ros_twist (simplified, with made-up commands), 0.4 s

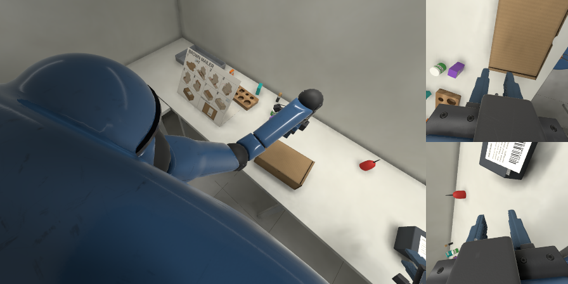R 484 -517 141, 74 9 -67, -56 -48 -68, 40. L 617 64 208, 10 0 -99, -99 -4 -10, 28. Base. Camera 80 44 841, 37 33 -87, 66 -75 0

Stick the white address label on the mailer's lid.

right_twist: {linear: {x: -0.013, y: -0.221, z: 0.001}, angular: {x: 0.63, y: 0.15, z: -0.79}}
right_gripper: {position: 0.040}
left_twist: {linear: {x: 0.000, y: 0.000, z: 0.000}, angular: {x: 0.00, y: 0.00, z: 0.00}}
left_gripper: {position: 0.028}
cmd_vel: {linear: {x: 0.000, y: 0.000}, angular: {z: 0.000}}
